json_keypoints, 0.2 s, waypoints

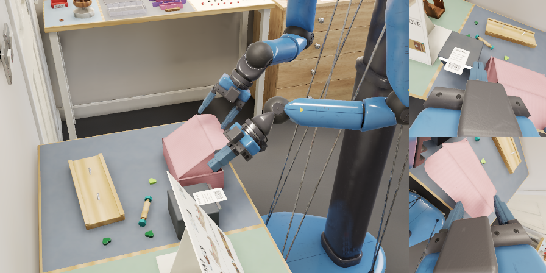R 415 -28 165, 60 0 -80, 73 -42 54, 71. L 466 144 126, 82 11 -56, 16 -99 3, 0. Base. Camera 774 1085 914, -23 -78 -57, -96 29 0
{"right": {"points": [343.1, -28.2, 261.3, 382.3, -8.8, 140.7, 448.0, -46.9, 190.0]}, "left": {"points": [367.7, 130.7, 193.2, 467.7, 134.2, 126.2, 464.6, 153.9, 125.5]}, "base": [0.0, 0.0, 0.000]}

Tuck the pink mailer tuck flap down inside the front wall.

{"right": {"points": [344.1, -28.4, 260.6, 383.4, -9.0, 140.1, 449.1, -47.0, 189.3]}, "left": {"points": [425.5, 122.7, 213.7, 509.9, 117.3, 128.0, 506.9, 136.9, 126.1]}, "base": [0.0, -0.1, 0.000]}
